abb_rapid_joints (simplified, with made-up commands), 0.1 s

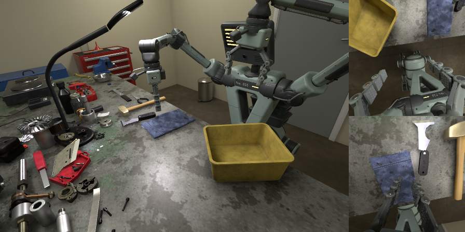R joints 136 22 -126 74 -46 91 -114, 590 -129 981, 0 0 -100, -46 -89 0, 28. L joints -20 140 65 98 -34 100 -121, 389 142 1106, 4 -12 -99, 8 -99 13, 110. Torso joints 217. Camera 928 491 1316, -49 -72 -49, -80 60 -8
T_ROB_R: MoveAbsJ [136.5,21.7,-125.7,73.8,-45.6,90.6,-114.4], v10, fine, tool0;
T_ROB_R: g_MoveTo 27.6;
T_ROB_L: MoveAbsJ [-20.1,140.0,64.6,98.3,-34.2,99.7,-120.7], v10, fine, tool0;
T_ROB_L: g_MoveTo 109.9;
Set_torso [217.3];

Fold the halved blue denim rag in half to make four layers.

T_ROB_R: MoveAbsJ [134.2,18.7,-124.9,68.0,-45.7,92.0,-100.0], v300, fine, tool0;
T_ROB_R: g_MoveTo 23.5;
T_ROB_L: MoveAbsJ [-22.4,137.6,63.3,104.6,-35.3,84.4,-113.7], v300, fine, tool0;
T_ROB_L: g_MoveTo 74.5;
